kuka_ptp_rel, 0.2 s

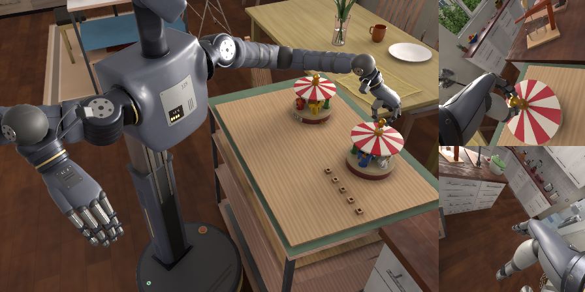R joints 68 124 -36 132 112 -71 20, 304 -408 1329, 0 0 -100, 100 0 0, 96, tips 15 -12 123, 21 106 124, 4 106 125, -13 107 122, -28 104 102. L joints 22 63 -8 89 51 -69 22, 552 541 1089, 0 1 -100, -95 -31 0, 20, tips 15 -28 124, 24 -62 126, 6 -63 125, -10 -43 56, -22 -42 51. Torso joints 848. Base. Camera 796 -569 1903, -51 54 -67, 76 65 -5

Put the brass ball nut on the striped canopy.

L: PTP_REL {A1 -0.99, A2 -0.05, A3 0.50, A4 0.16, A5 0.08, A6 0.87, A7 0.21}
L: GRIP(5.2)
